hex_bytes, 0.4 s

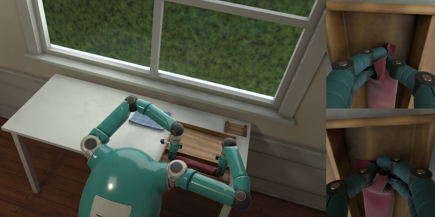R 430 1369 1016, 0 100 0, -29 0 -96, 0, tips 0 -9 146, 12 3 147, -12 5 148. L 166 1368 1099, 0 100 0, 30 0 95, 0, tips 0 10 146, 12 0 147, -12 -5 147. Base. Camera 1403, 5 67 74, 100 -8 0

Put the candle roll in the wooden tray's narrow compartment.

804803818800800800FFF8008008008008008008008008008047F580E800800800FFF800800800800800800800800800800800800
